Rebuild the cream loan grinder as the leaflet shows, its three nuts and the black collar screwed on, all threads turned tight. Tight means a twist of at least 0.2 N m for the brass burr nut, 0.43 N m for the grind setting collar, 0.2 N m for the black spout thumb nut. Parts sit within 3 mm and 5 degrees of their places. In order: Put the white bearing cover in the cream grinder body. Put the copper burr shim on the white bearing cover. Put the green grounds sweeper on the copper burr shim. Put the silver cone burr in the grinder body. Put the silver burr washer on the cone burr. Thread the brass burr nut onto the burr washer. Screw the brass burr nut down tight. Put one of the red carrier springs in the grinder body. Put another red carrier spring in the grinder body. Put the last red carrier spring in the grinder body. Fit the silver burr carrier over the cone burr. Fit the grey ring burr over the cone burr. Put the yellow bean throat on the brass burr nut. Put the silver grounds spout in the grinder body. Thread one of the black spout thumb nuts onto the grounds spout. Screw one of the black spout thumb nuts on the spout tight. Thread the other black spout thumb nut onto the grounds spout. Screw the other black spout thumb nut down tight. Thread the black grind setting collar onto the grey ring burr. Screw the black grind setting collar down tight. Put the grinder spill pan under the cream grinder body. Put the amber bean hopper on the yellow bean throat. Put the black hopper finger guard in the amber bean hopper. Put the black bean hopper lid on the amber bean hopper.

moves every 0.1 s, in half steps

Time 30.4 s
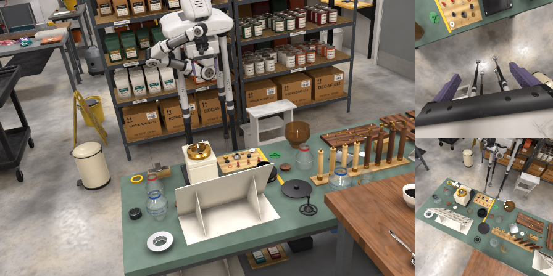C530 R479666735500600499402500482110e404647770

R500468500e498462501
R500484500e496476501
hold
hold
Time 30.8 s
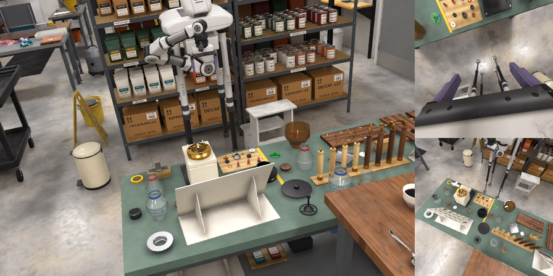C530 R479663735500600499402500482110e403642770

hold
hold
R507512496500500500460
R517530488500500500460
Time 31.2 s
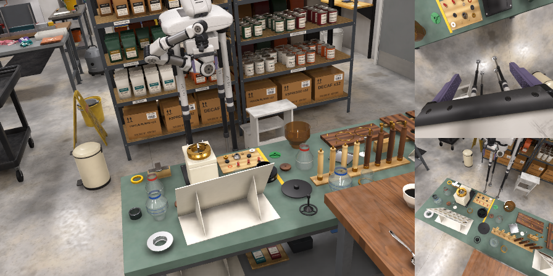C530 R480665734500600499402500482110e404642770

R531556478500498500460
R543576470500498500460e515514460
R550588466500498500460e519514454
R553594463500500500470e524516449
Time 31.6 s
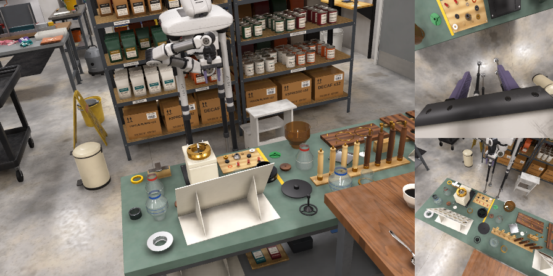C530 R489681728500600500402500481053e406645762

R555596462e530520443
R555596462499498498500e530524443
R553596463e535526443
R553596463
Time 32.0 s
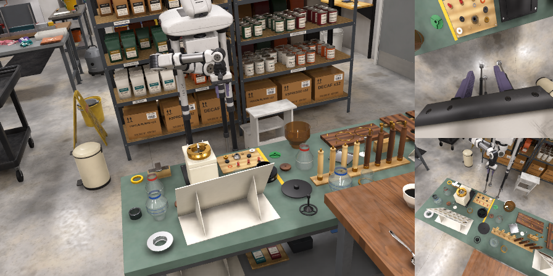C530 R500702720500600500402500480044e413649750

R553596463
R555596462500498500500
R555596462
R553596463
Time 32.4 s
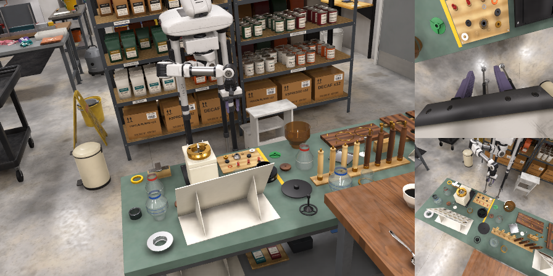C530 R512722712500600500402500480044e423657737

R553596461
R555596460
R555596462498498501500
R553596463
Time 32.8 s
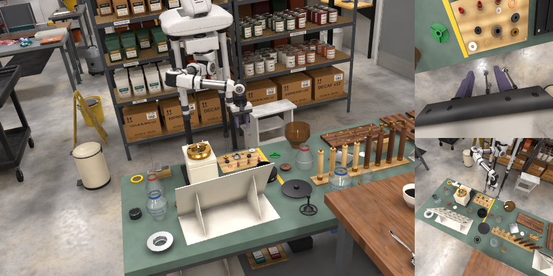C530 R523742704499600500402499479044e435668727

R550596464499498498500
R544596468
R531590478
R519582486
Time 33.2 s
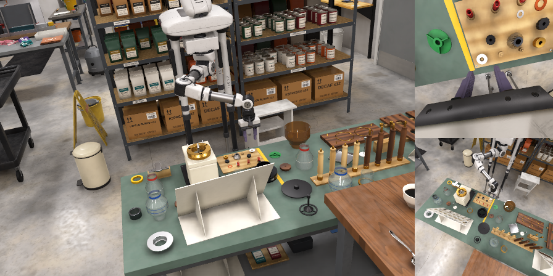C530 R531762698500600501402500478044e446679721

R508560493
R503538497
R500518500
hold
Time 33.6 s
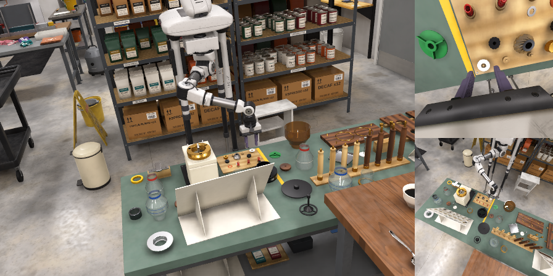C530 R531769697500600500402500478044e448684720

R500500500
hold
R500502500
R501508498
R501516496
R501524496
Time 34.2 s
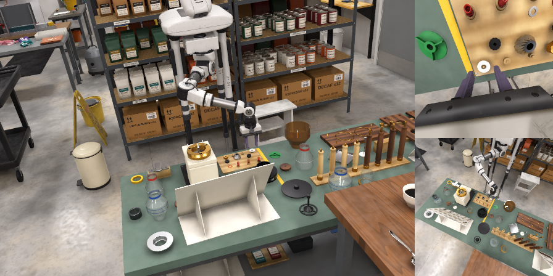C530 R532770697500600500402500478044e448685720

R501530496
R501526498
R502516499
R500508500
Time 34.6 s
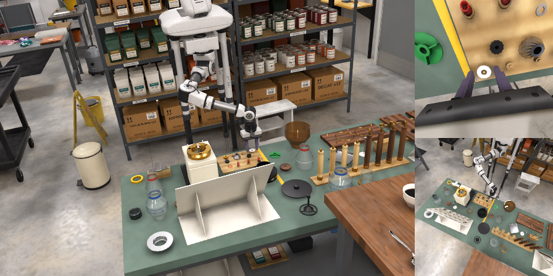C530 R532776696500600500402500478044e449688720

hold
hold
R500500500500500500460
R501500502500500500460
R500500500500500500460
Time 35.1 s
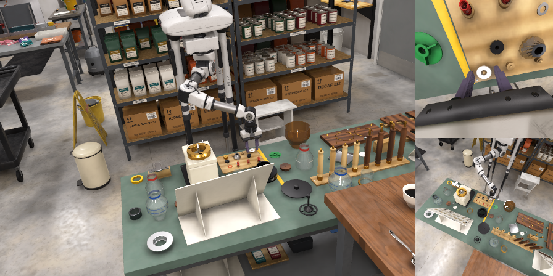C530 R532776696500600500402500478039e449688720

R500500500
R500500500500500500468
hold
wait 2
R500488500
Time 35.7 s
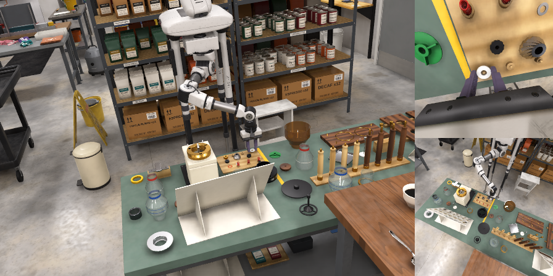C530 R532776696500600500402500478031e449688720

R499474498
R493452492
R485432484
R470418471
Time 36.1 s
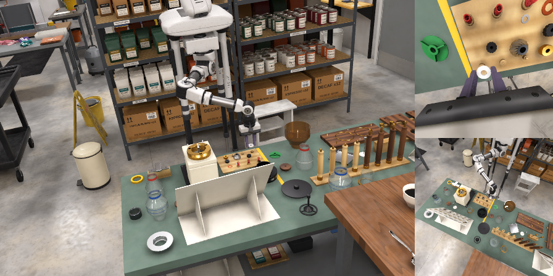C530 R530764694500600500402500478031e447683720

R459412462501502502500
R450410455
R449410451500502500500
R447410449500502500500
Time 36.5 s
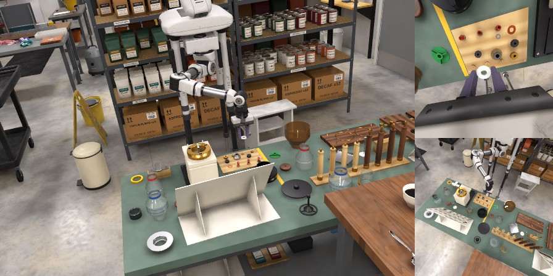C530 R519745684500600500402500480031e440673723

R447410451
R449410451500502500500
R449412451500504500500
R450414453
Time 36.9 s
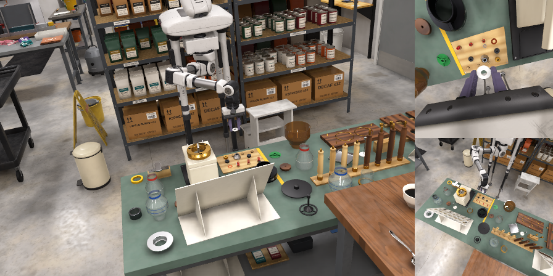C530 R508726674500600500402500482031e435664727

R453420456
R465440467
R476462478501502502500
R488482489
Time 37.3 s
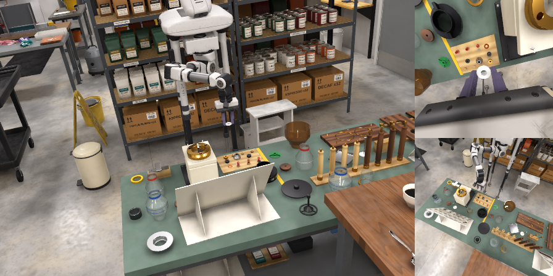C530 R502715668500600500402500482031e434659729

hold
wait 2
B501499500
B503494501
B506487502
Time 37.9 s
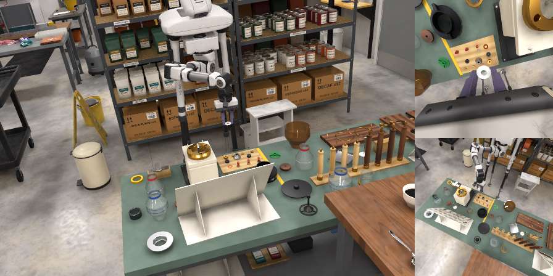C530 R501714668499600500402499482031e434659728

B509480502
B512475503
B514470504
B516465504
